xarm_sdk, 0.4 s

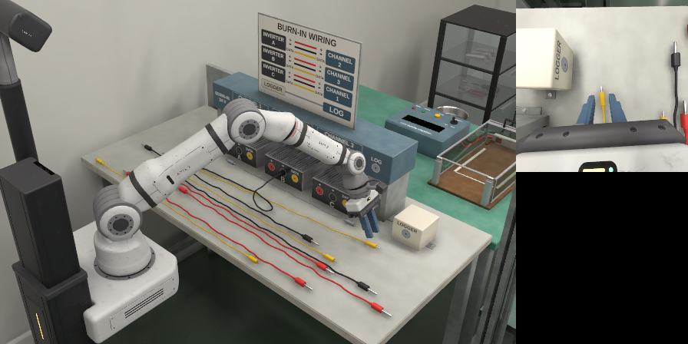R 660 -398 57, 4 -41 -91, -100 -9 0, 25. Camera -623 -1156 1173, 61 59 -53, 69 -73 -1
arm.set_servo_cartesian([660.5, -398.3, 56.8, -179.8, -24.5, -85.2])
arm.set_gripper_position(192)

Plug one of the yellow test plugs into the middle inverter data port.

arm.set_servo_cartesian([661.6, -397.9, 26.4, -179.8, -24.5, -85.2])
